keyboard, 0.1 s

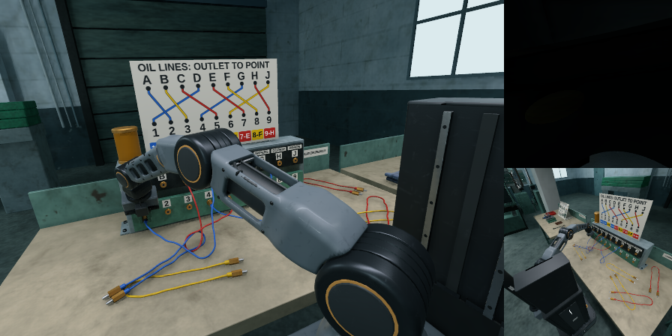R -363 377 733, -16 90 40, 92 0 38, 15. Base. Camera 452, -2 30 95, 100 5 0

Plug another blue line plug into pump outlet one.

> z15
